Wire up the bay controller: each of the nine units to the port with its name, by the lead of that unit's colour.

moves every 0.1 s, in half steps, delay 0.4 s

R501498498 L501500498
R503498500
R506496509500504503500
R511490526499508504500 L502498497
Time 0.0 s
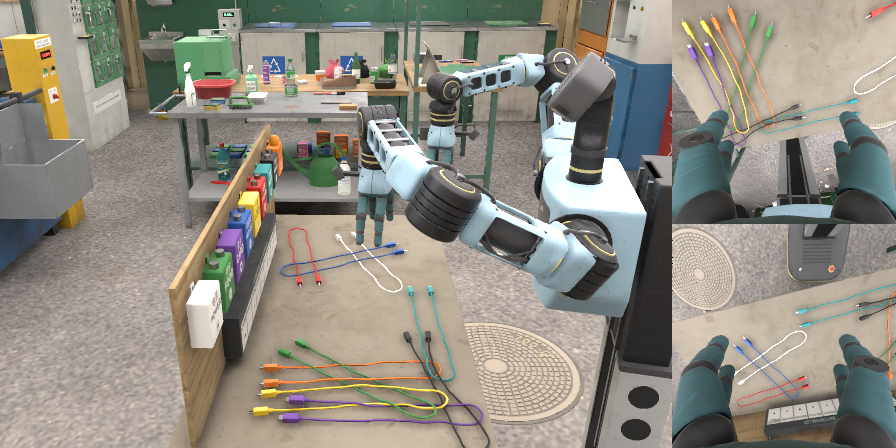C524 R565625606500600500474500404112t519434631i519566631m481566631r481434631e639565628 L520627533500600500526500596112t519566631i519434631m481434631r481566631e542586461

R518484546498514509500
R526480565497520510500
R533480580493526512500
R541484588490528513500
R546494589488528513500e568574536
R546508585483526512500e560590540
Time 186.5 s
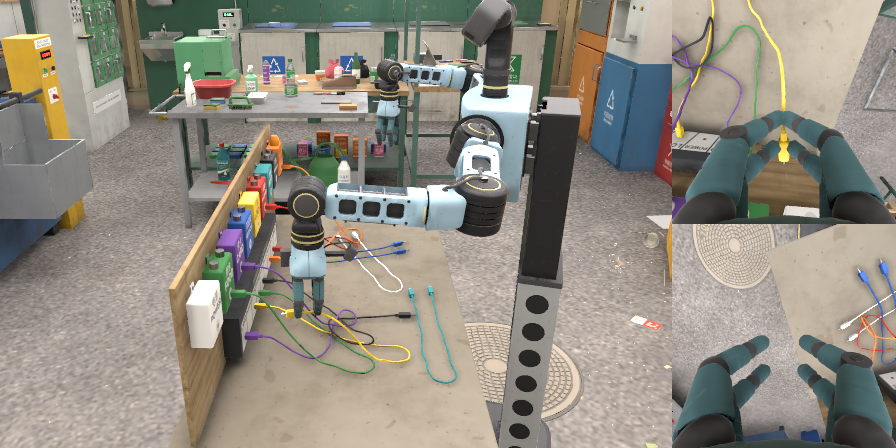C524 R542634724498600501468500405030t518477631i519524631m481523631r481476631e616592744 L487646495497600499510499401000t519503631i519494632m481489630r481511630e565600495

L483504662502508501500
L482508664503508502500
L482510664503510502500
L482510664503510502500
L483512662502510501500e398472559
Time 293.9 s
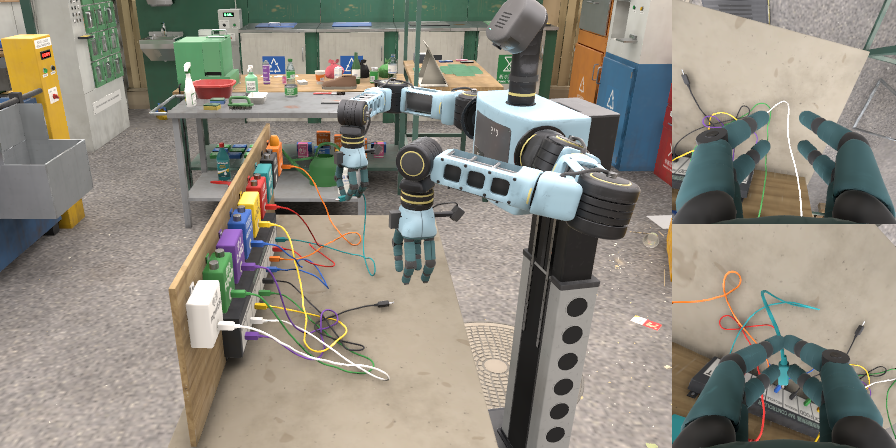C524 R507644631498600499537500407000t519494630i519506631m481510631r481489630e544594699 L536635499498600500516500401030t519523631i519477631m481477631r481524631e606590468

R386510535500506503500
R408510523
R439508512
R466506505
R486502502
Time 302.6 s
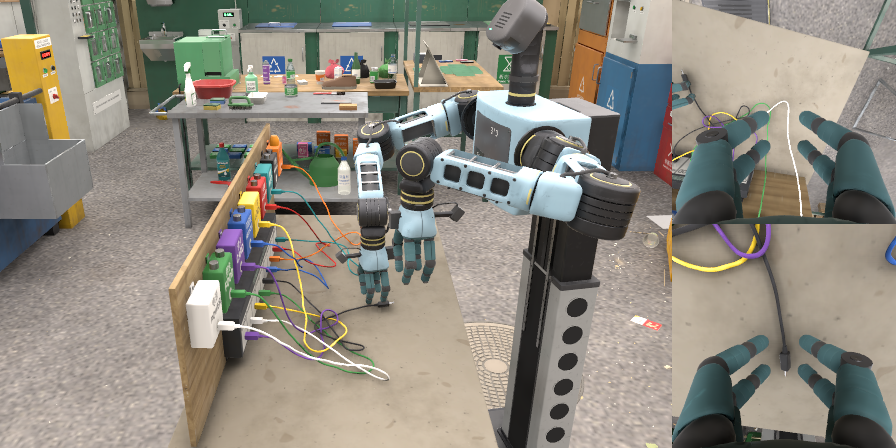C524 R522690572502600501479500598031t519477631i519524631m481524631r481477631e528613645 L536635499498600500516500401030t519523631i519477631m481477631r481524631e606590468

hold
R500500503
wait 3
R505514506500496500500t500505500i500495500m500495500r500505500
R507530510500494500500
R507538510t500505500i500495500m500495500r500505500
R505536506t500505500i500495500m500495500r500505500
R503522502t500505500i500495500m500495500r500505500
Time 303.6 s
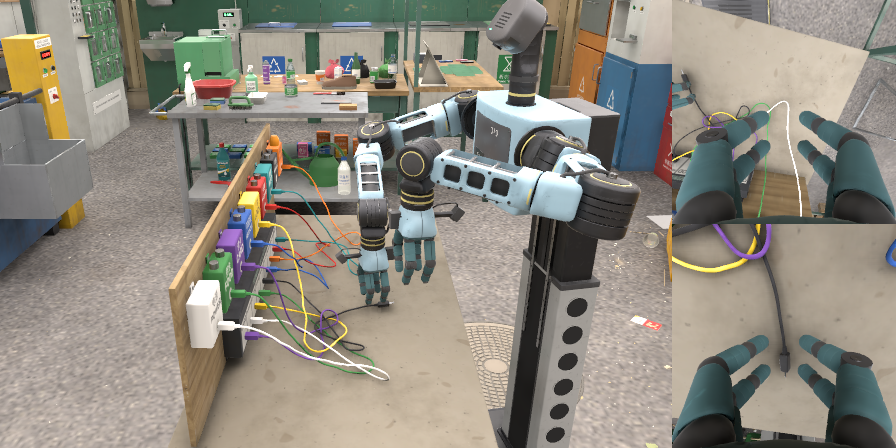C524 R522691572502600501479500598029t519478631i519523631m481523631r481477631e528614645 L536635499498600500516500401030t519523631i519477631m481477631r481524631e606590468

R502510501t500505500i500495500m500495500r500505500
Rt500505500i500495500m500495500r500505500
Rt500505500i500495500m500495500r500505500
Rt500505500i500495500m500500499r500500499
Rt500505500i500495500m500501500r500499500
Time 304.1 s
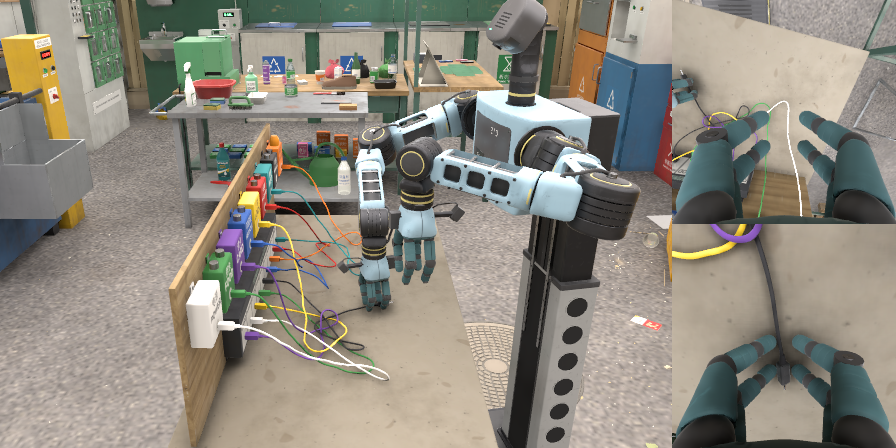C524 R523697573502600501476499597013t519486631i519515631m481515631r481485631e529617645 L536635499498600500516500401030t519523631i519477631m481477631r481524631e606590468

Rt500505500i500495500
Rt500505500i500495500
Rt500506500i500494500
R502502504t500503499i500497499m500498500r500502500
Rt500518490i500474485m500475488r500525488
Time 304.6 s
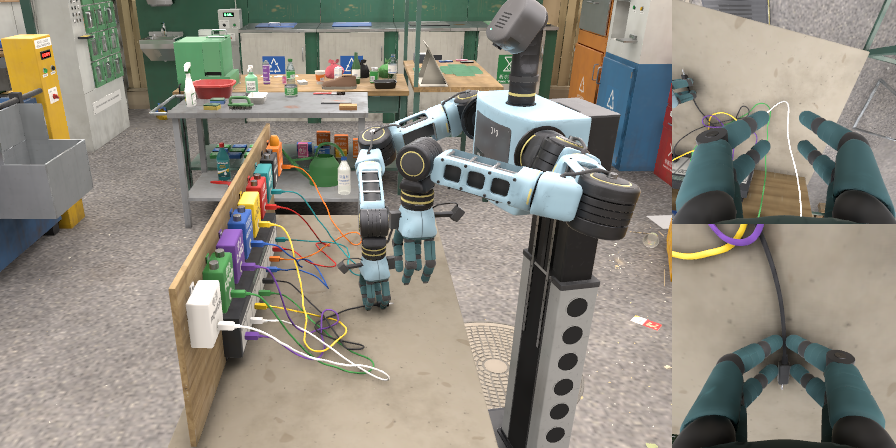C524 R523697573502600501476500597001t519492632i519510632m481515631r481485631e529617645 L536635499498600500516500401030t519523631i519477631m481477631r481524631e606590468

Rt500532477i500456464m500457469r500543469
Rt500540466i500450445m500451451r500549451
Rm500452452
R502496501t500539467
R502486501t499535470i500453449
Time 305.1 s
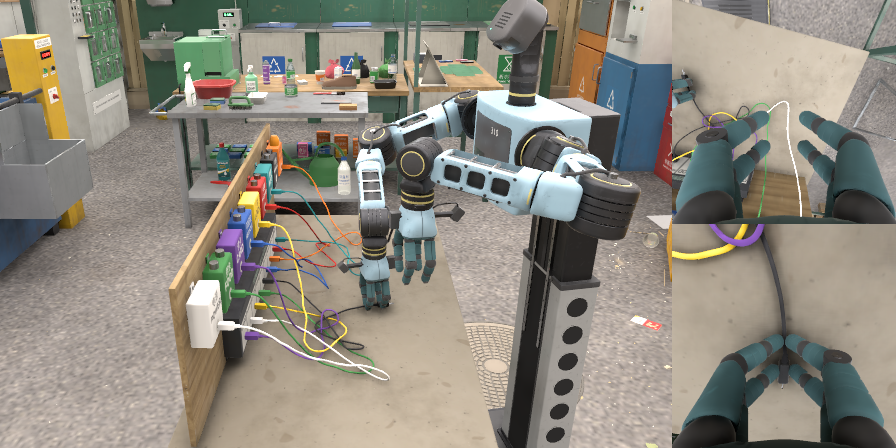C524 R523697573502600501476500597000t519493632i519509632m481511631r481489631e529617645 L536635499498600500516500401030t519523631i519477631m481477631r481524631e606590468

R502472501
R500462503
R503458502
R502460501t500535470
R500470503e494480501
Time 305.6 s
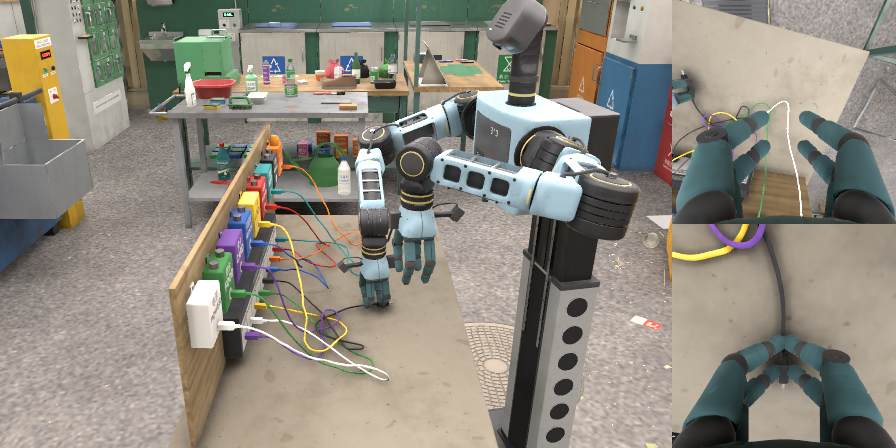C524 R523695573502600501476500597000t519496630i519505631m481511630r481489631e529616645 L536635499498600500516500401030t519523631i519477631m481477631r481524631e606590468

R500482503
R502490504
Ri500452447
hold
hold
